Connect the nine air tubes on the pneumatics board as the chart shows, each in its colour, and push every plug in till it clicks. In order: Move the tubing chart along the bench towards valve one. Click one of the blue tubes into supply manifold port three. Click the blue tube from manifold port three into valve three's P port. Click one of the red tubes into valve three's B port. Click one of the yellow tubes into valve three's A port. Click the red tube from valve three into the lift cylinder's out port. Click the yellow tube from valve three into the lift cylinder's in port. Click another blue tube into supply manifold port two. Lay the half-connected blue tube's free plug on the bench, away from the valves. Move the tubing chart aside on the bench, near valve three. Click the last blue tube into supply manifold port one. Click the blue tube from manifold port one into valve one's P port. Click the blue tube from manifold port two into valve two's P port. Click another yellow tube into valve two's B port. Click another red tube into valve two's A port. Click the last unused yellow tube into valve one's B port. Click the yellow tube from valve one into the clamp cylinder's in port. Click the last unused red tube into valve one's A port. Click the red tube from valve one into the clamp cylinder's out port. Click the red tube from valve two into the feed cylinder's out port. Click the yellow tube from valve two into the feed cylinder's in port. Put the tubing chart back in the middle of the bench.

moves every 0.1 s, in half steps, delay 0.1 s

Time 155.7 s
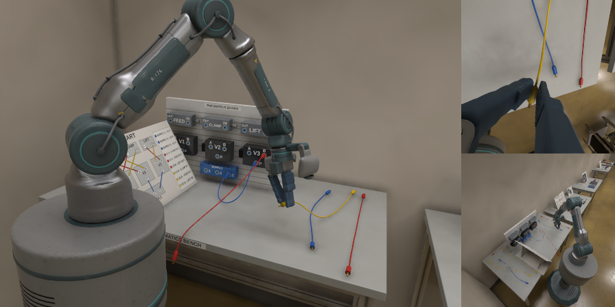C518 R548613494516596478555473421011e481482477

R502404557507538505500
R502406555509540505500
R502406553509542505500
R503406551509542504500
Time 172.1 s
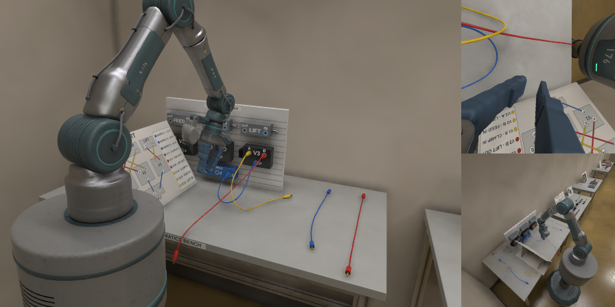C518 R478606537475596484420471447027e456475494

R524424496505542489504
R526426494504544489500
R527428492503546488504
R530430493502546488500
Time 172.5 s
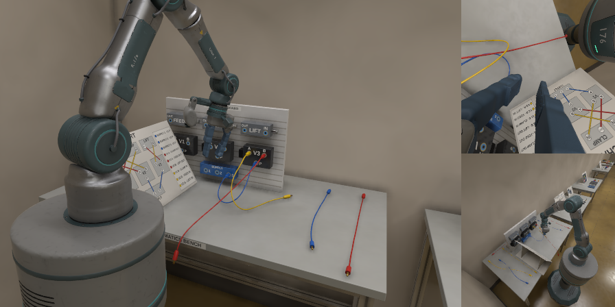C518 R483592536479598494406479472035e452468485

R532432494501546486504
R533430493500544486500
R533428492499544486503
R534426491498544486500
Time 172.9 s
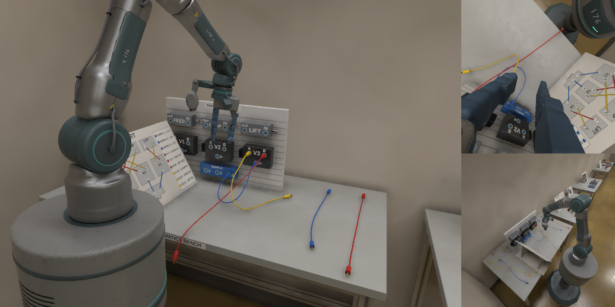C518 R491575535490600501401490510042e445461472

R533426490497540488500
R529428490498534490500
R525434491497526490503
R519446494497518492500
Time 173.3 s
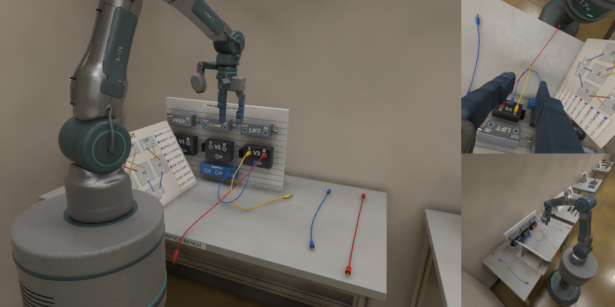C518 R497561533498600501406497534045e441459468

R513460495499510496500
R507478497497504499500
hold
R497498499500500500500
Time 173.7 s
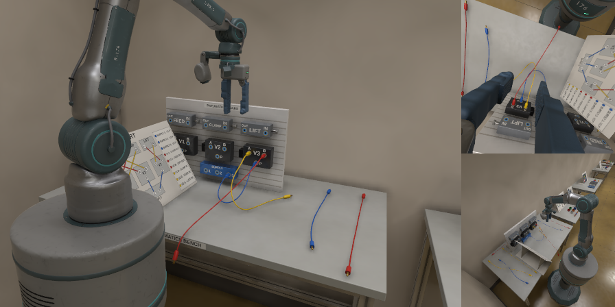C518 R500554532500600500409500541045e440459466

hold
hold
hold
hold
R492518493498502501500
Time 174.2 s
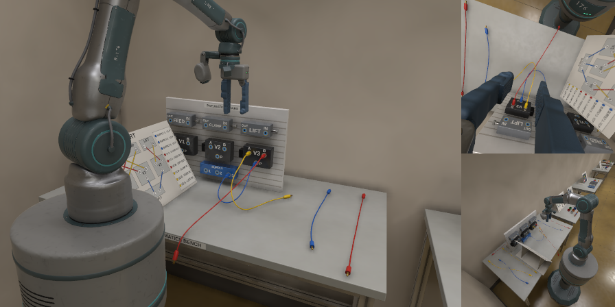C518 R500554532500600500409500541045e440459466

R486542484498504501497
R479564479496504502500
R474578473495506503493
R471592467491510504500
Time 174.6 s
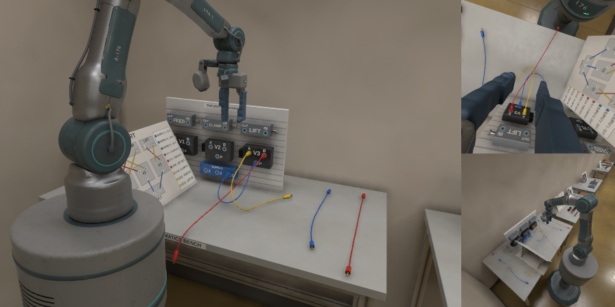C518 R497565529499600498410500543039e441459468

R469600464489514505495
R467604463488514507500
R465602462488516507494
R466602462488516507500
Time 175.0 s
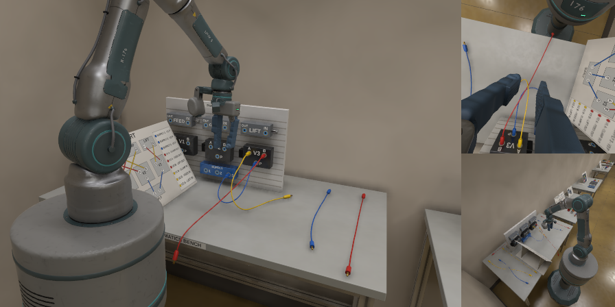C518 R490588521493599489415500552029e448463476

R467602464488516508497
R470602467488514508500
R472602469492512506500
R476592473495508504500
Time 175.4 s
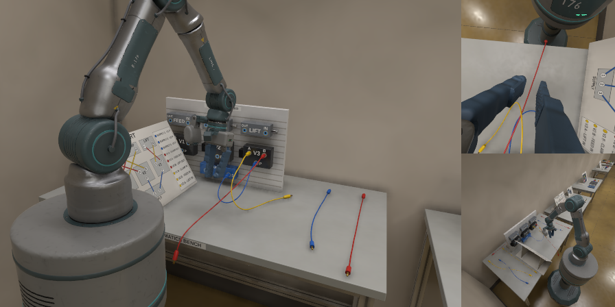C518 R484611514486597481421500562024e458472487

R481576477497506503500
R487558485
R491542489
R493520495
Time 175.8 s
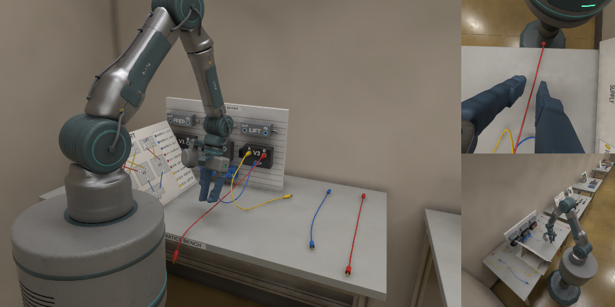C518 R481628510483596480424500565024e465480494

R496504498
hold
R499498498
hold
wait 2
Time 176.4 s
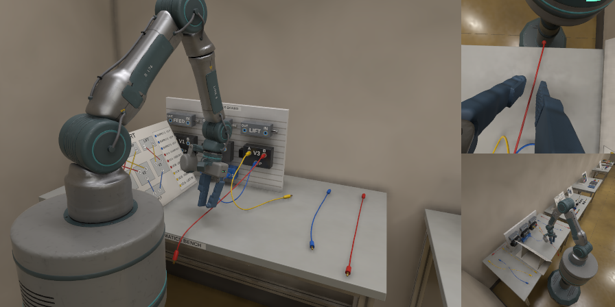C518 R480629510483597480424500565024e466480495

R496514495
R492532491
R492542491
R492540491
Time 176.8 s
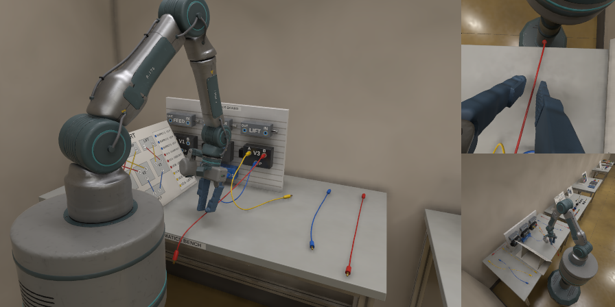C518 R479636509483597480424500565024e468484498

R495534488
R500526487
R501514492
hold
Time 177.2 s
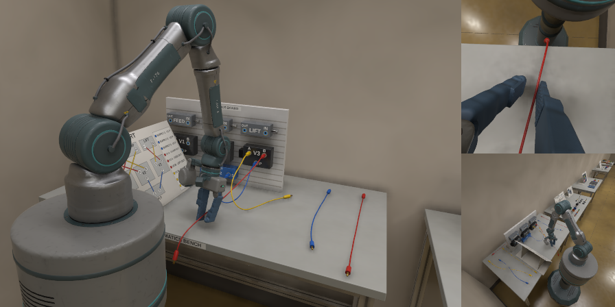C518 R479642507483597480424500565024e472489500

hold
R497498500500500500477
hold
hold
hold
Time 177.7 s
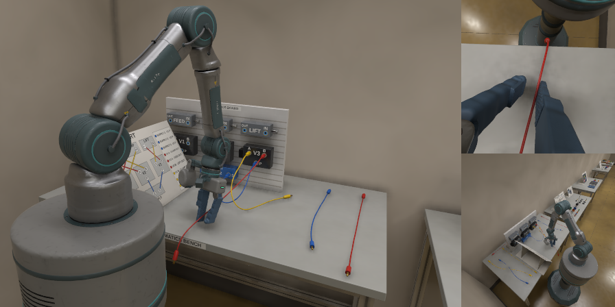C518 R479642507483597480424500565010e472489500

hold
hold
hold
hold
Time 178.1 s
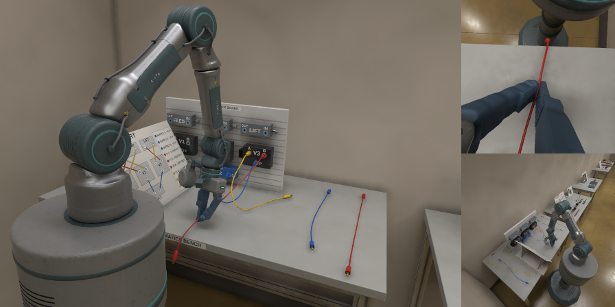C518 R479642507483597480424500565003e472489500

R499490498
R499482498
R499472498
R499462498
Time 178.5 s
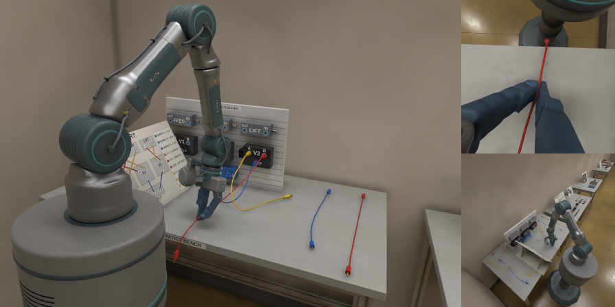C518 R479640507483597480424500565003e470486499

R497450500
R497444500
R500442503500504500500
R500440506500510500500
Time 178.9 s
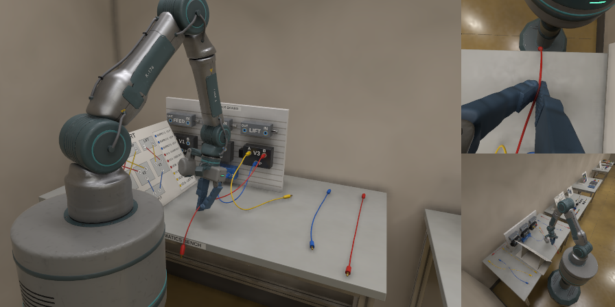C518 R479629507484597480424500565003e464478492

R501440510500520500500
R501444513500526500500
R501450516499532501500
R501458517499536501500
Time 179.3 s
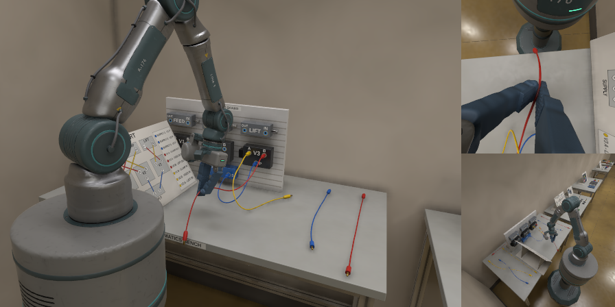C518 R479618509481597483433500574003e460473486

R499470517500536500500
R497482515500536500500
R495492513502536501500
R495496511502536501500
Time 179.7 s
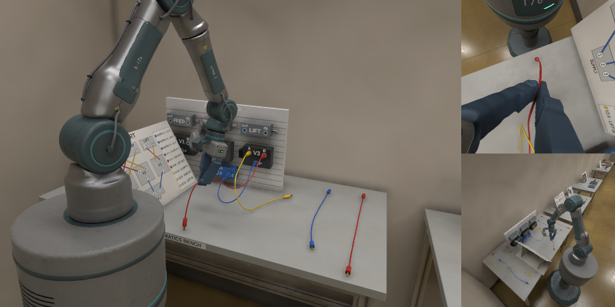C518 R479611513476597489459501591003e458470483

R494498510500536500500
R494498513500536500500
R495500511500536500500
R498504510500536498500
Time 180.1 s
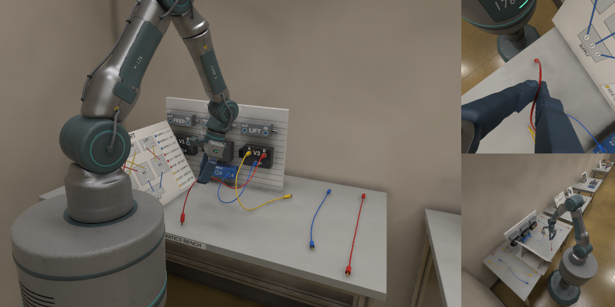C518 R479611516474596496486500599003e459470482

R503514506500534498500
R508526504500530500500
R514536500500528500500
R520542496502524500500
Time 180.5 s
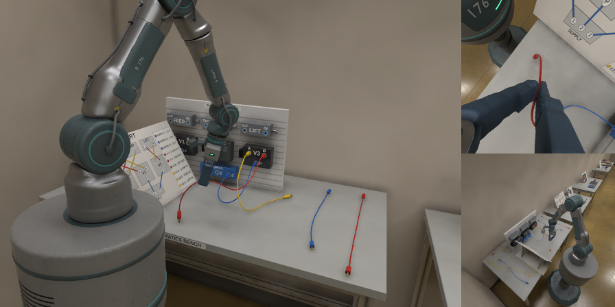C518 R480616517474597502511501599003e463473484

R523544495502518500500
R525542493500514498500
R527538492500508498500
R526534489
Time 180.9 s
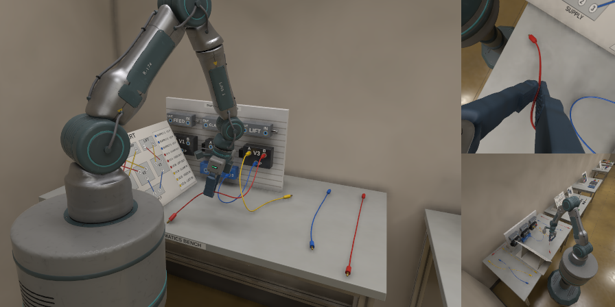C518 R486626516474596506524501597003e472479486

R528532489
R529530491
R525528492
R520524491
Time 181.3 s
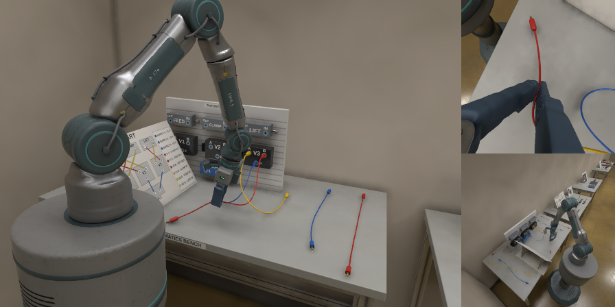C518 R492633515474596506524500597003e479485488

R516518492
R513514495
R509508496
R505504497
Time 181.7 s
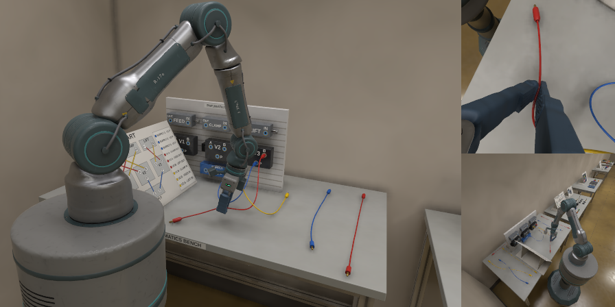C518 R496638513475597506524500597003e482488488

R501502498
hold
hold
hold
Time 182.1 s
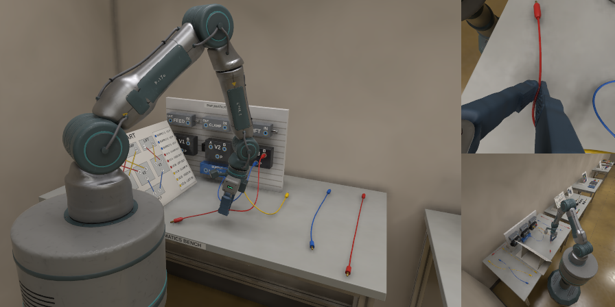C518 R497638513475597506524500597003e483489488

hold
hold
hold
hold
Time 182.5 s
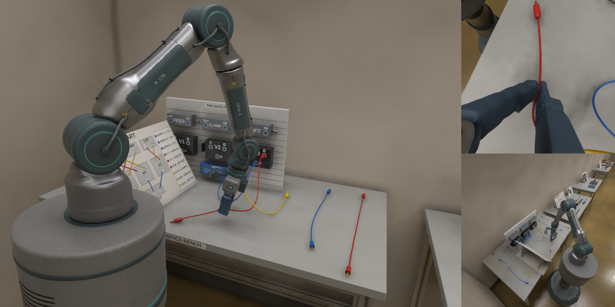C518 R497638513475597506524500597003e483489488

hold
hold
R498496499500502500522
hold
hold
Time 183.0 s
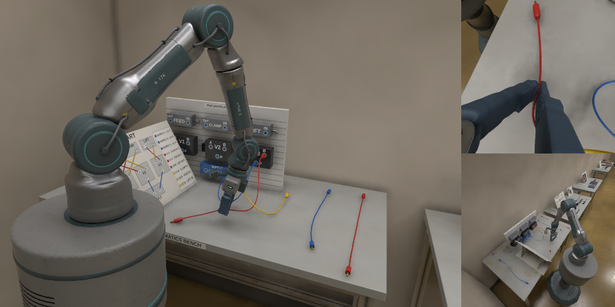C518 R497638513475597506525500597005e483489488

hold
R498494501
R504474501
R511452501500498500500
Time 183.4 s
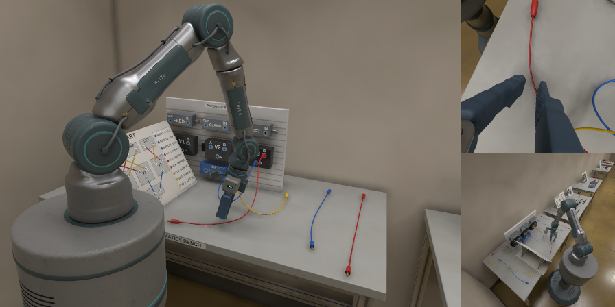C518 R497637513474596506525500597025e482487487

R513440503501488498500
R509438504503476497500
R499448504503460497500
R488462504503448495500
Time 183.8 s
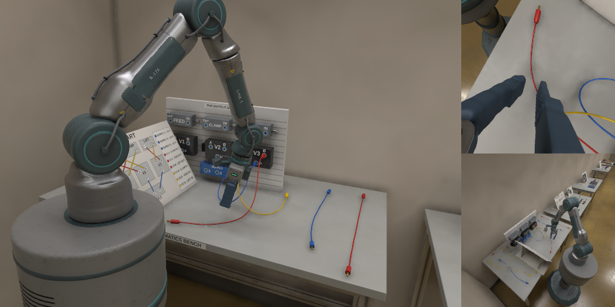C518 R500625514476597505512498599025e475480483

R480474503506444496500
R476478503506444498500
R473482502506444499500
R472484503507444498500
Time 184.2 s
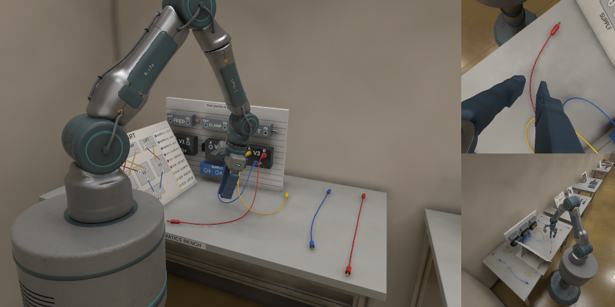C518 R496619514478597498470495595025e470476484

R471488502507444498500
R471490503506446501500
R472492503506446502500
R472492502507444501497
